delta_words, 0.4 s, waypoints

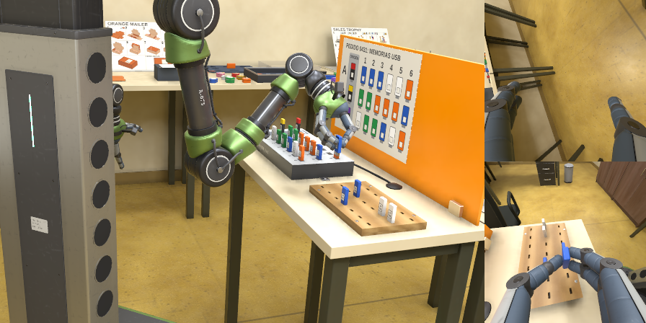R 251 355 1262, 9 62 -78, -98 -10 -20, 5, tips 0 -11 144, 12 12 146, -12 10 146. L -371 563 1813, 27 69 67, -26 72 -64, 126, tips 0 75 145, 12 -74 147, -12 -74 147. Base. Camera 1263, 2 31 95, 100 -5 0

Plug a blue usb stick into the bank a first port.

R left 12 up 3 away 170 tipaway 0 close 5t500506497i500496499m500495498 L right 0 B500500500
